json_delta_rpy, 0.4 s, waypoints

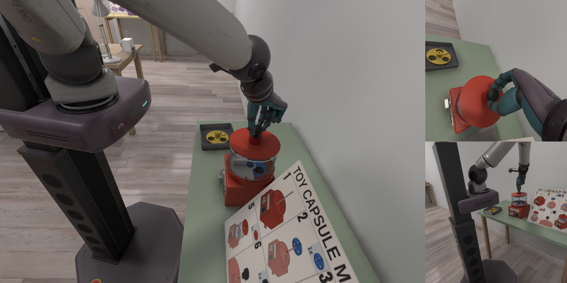R 482 94 981, -1 0 -100, 52 85 0, 29, tips 16 24 124, 24 69 125, 6 67 125, -10 43 56, -22 42 51. Base. Camera 454 -388 1293, -16 77 -61, 98 22 3

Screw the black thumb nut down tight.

{"arm": {"position": {"x": -0.1, "y": 0.0, "z": 0.2}, "rotation": {"roll": -0.1, "pitch": -0.1, "yaw": 1.3}, "grip": 0.43, "thumb": {"thumb_x": -0.7, "thumb_y": -6.2, "thumb_z": -0.3}, "index": {"index_x": 0.0, "index_y": 6.7, "index_z": 0.0}, "middle": {"middle_x": 0.0, "middle_y": 8.7, "middle_z": 0.0}, "ring": {"ring_x": 0.1, "ring_y": -1.8, "ring_z": 7.4}, "little": {"little_x": 0.7, "little_y": -1.9, "little_z": 6.0}}, "base": {"forward": 0.1, "left": 0.0, "turn_left": 0.0}}
